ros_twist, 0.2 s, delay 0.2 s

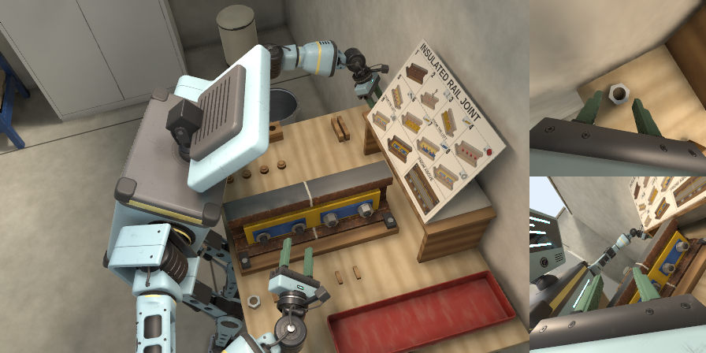R 381 -179 318, 0 100 0, 77 0 -64, 53. L 604 591 41, 47 -18 -87, -35 -94 1, 54. Base. Camera 486 -703 1316, -17 58 -79, 99 13 -12

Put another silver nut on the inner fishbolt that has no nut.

right_twist: {linear: {x: 0.000, y: 0.000, z: 0.000}, angular: {x: 0.00, y: 0.00, z: 0.00}}
right_gripper: {position: 0.053}
left_twist: {linear: {x: 0.005, y: 0.000, z: -0.008}, angular: {x: 0.00, y: 0.00, z: 0.00}}
left_gripper: {position: 0.054}
cmd_vel: {linear: {x: 0.000, y: 0.000}, angular: {z: 0.00}}
